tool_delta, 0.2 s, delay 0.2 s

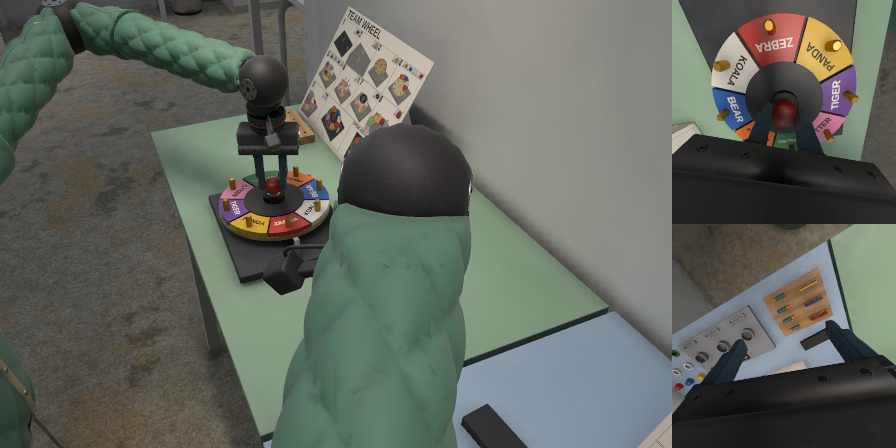R 43 419 316, 0 100 0, -15 0 99, 110. L -128 612 952, 0 100 0, -100 0 2, 31. Base. Camera 706, 0 60 80, 100 1 0

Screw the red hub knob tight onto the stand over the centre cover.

R500500500 L500499503500500603490 B500500500
